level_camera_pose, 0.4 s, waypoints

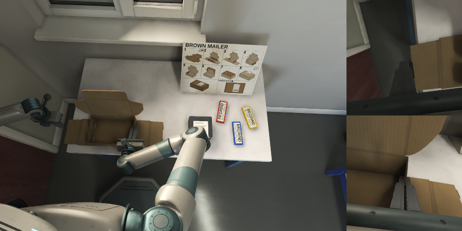R -202 1141 340, 2 52 86, 100 0 -3, 2. L -604 1138 341, 0 100 -1, 100 0 -4, 0. Base. Camera 1969, 0 94 33, 100 0 0
R450785335502552586600500497002 L349785335500600499600500496000 B500500500

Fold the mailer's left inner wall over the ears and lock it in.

R450785335502552586600500497000 L349787335500600500600500497000
